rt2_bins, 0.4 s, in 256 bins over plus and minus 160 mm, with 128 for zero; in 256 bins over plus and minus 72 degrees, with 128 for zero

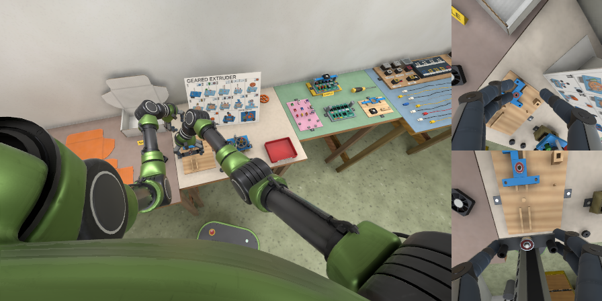R 443 270 133, -9 -6 -99, 45 -89 1, 82, tips 0 -49 145, 12 50 147, -12 49 146. L 592 387 133, 16 -8 -98, 88 -45 18, 42, tips 0 30 146, 12 -29 147, -12 -29 147. Base. Head 13 63. Camera 96 17 952, 44 10 -89, 22 -98 0

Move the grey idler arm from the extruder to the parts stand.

0 128 128 101 128 128 128 120 128 128 128 128 128 128 128 128 128 128 128 128 128 128 128 170 128 128 128 128 128 128 128 128 128 128 128 128 128 128
